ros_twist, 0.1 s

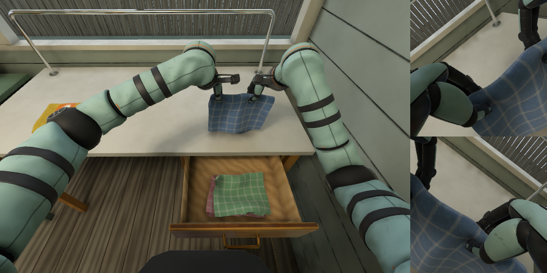R 590 -151 1012, -1 24 -97, 100 3 0, 0, tips 14 36 102, 19 49 105, 3 49 105. L 591 -47 1013, -2 -24 -97, -100 9 0, 0, tips 14 -37 102, 17 -49 105, 3 -50 104. Base. Head 0 43. Camera 142 -1 1363, 64 0 -77, 0 -100 0

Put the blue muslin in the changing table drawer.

right_twist: {linear: {x: -0.088, y: -0.012, z: -0.001}, angular: {x: -0.04, y: 0.00, z: 0.00}}
right_gripper: {position: 0.000}
right_thumb: {thumb_x: 0.000, thumb_y: 0.000, thumb_z: 0.000}
right_index: {index_x: 0.000, index_y: 0.000, index_z: 0.000}
right_middle: {middle_x: 0.000, middle_y: 0.000, middle_z: 0.000}
left_twist: {linear: {x: -0.092, y: -0.012, z: 0.001}, angular: {x: 0.00, y: 0.00, z: 0.00}}
left_gripper: {position: 0.000}
left_thumb: {thumb_x: 0.000, thumb_y: 0.000, thumb_z: 0.000}
left_index: {index_x: 0.000, index_y: 0.000, index_z: 0.000}
left_middle: {middle_x: 0.000, middle_y: 0.000, middle_z: 0.000}
cmd_vel: {linear: {x: 0.000, y: 0.000}, angular: {z: 0.00}}
head: {pan: 0.00, tilt: 0.00}
